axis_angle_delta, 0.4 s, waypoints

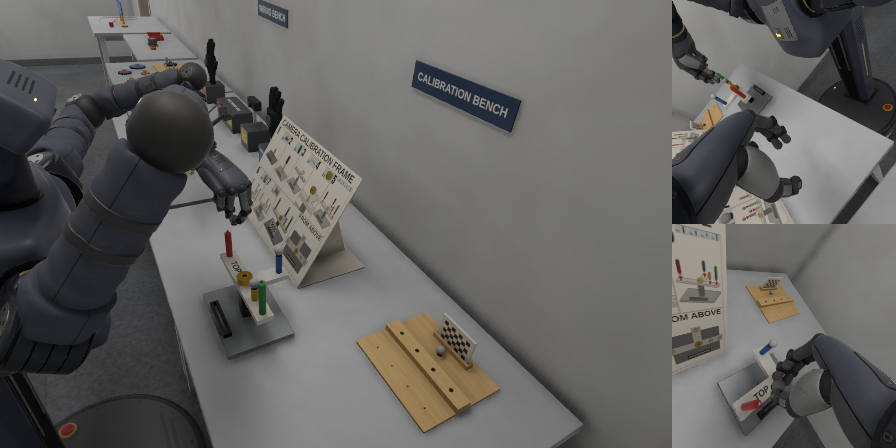R 391 -37 216, 0 0 -100, 50 -87 1, 8, tips 15 32 124, 24 54 125, 6 56 125, -10 43 56, -22 42 51. L 386 329 171, 0 0 -100, 35 94 0, 46, tips 15 -16 125, 24 -77 125, 6 -77 125, -10 -41 66, -21 -39 60. Base. Camera 191 -737 683, 44 70 -55, 87 -49 8

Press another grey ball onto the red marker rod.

right position: -1.0 2.1 -2.1; rotation: 0.74 0.66 -0.13 0.5; gripper: 0.0; thumb: 0.0 1.0 -0.3; index: -0.1 -0.5 -0.2; middle: 0.0 -0.6 -0.3; ring: 0.0 0.0 0.0; little: 0.1 -0.1 0.1
left position: 0.0 0.0 0.0; gripper: 4.6; index: 0.0 0.0 0.0; middle: 0.0 0.0 0.0; ring: 0.0 0.0 0.0; little: 0.0 0.0 -0.1
base: 0.0 0.0 0.0
